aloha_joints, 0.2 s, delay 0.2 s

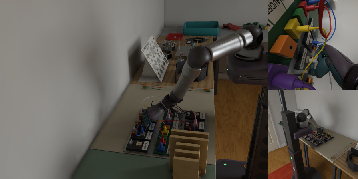R joints -47 93 -33 94 -2 -64 -17, 581 179 41, 70 -15 -69, 31 95 10, 14, tips 16 27 106, 17 68 107, 6 44 71, -10 41 63, -21 40 56. Torso joints 862. Base. Camera 279 1360 885, 25 -85 -46, -97 -25 -6
[-0.821, 1.628, -0.573, 1.636, -0.042, -1.109, -0.297, 0.14, 0.016, 0.027, 0.106, 0.017, 0.068, 0.107, 0.006, 0.044, 0.071, -0.010, 0.041, 0.063, -0.021, 0.040, 0.056, 0.862, 0.000, 0.000, 0.000]

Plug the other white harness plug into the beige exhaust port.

[-0.823, 1.621, -0.574, 1.646, -0.043, -1.112, -0.296, 0.24, 0.017, 0.021, 0.107, 0.017, 0.072, 0.107, 0.006, 0.044, 0.075, -0.010, 0.040, 0.068, -0.021, 0.040, 0.058, 0.862, 0.000, 0.000, 0.000]
